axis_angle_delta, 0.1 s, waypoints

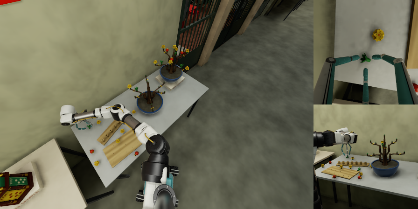R 721 -396 43, 3 -1 -100, -51 86 -3, 48, tips 0 -30 199, 26 15 200, -27 15 200. Base. Head -83 58. Camera 36 -78 1054, 6 -53 -85, -99 -12 0

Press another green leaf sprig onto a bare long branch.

position: 0.0 0.0 -1.3; rotation: -0.91 -0.24 -0.35 0.4; gripper: 4.8; thumb: 0.0 0.0 0.0; index: 0.0 0.0 0.0; middle: 0.0 0.0 0.0
base: 0.0 0.0 0.0
head: 0.1 0.0
